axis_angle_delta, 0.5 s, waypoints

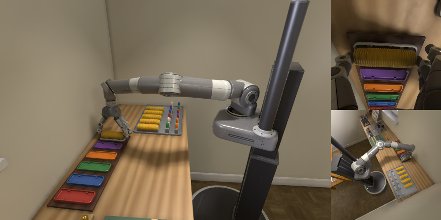R 726 257 52, -5 13 -99, -94 -35 0, 134, tips 0 -82 177, 30 95 176, 0 76 179, -30 95 176. Base. Camera 16 959 660, 41 -81 -43, -89 -45 1

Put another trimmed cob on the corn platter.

position: 0.0 0.0 0.1; gripper: 15.2; thumb: 0.0 -0.9 0.0; index: 0.0 2.1 -1.2; middle: 0.0 1.2 0.0; ring: 0.0 2.1 -1.2
base: 0.0 0.0 0.0
